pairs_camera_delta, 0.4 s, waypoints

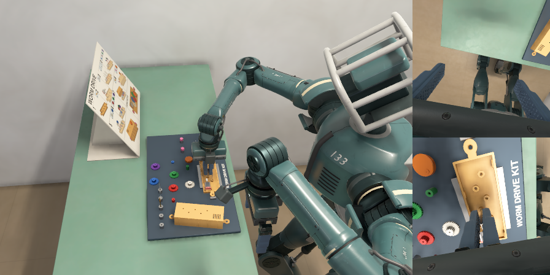R 6 116 1381, -2 75 66, 99 -6 10, 7. L 109 192 876, -2 75 66, -11 -66 74, 110. Base. Camera 1047, 2 -75 -66

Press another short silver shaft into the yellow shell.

R: position x=+0 y=+1 z=+1 grip=+7 | L: position x=+0 y=+0 z=+0 | base forward=+0 left=+0 turn_left=+0.0
